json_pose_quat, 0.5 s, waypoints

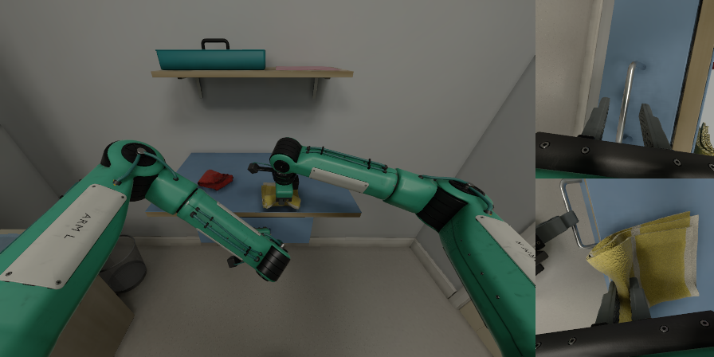R 642 -48 873, 31 0 -95, 95 0 31, 14. L 584 49 741, 78 29 -55, 58 0 81, 40. Base. Head 0 33. Camera 145 0 1286, 83 0 -55, 0 -100 0
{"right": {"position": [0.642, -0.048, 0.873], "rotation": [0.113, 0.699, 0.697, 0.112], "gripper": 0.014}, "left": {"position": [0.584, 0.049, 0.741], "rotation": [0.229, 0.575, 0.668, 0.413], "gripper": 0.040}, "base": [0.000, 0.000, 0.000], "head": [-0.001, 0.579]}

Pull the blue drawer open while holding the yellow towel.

{"right": {"rotation": [0.113, 0.700, 0.696, 0.113], "gripper": 0.008}, "left": {"position": [0.598, 0.054, 0.732], "rotation": [0.229, 0.577, 0.667, 0.412]}}
